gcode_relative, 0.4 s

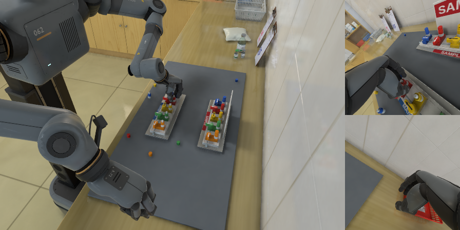R 611 -352 250, 1 1 -100, 100 3 1, 28, tips 17 24 123, 25 68 125, 6 69 124, -13 40 67. L 459 218 77, 1 -1 -100, -26 -97 0, 23, tips 17 -27 123, 25 -66 125, 6 -66 125, -13 -40 67. Base. Camera 786 -545 755, -29 66 -69, 92 40 0

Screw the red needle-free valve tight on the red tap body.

T1 G91 G1 X0.0 Y0.0 Z0.0 A0.0 B0.0 C0.0 S27.7
T2 G91 G1 X-0.3 Y0.8 Z-1.5 A-0.3 B-0.4 C10.2 S22.3
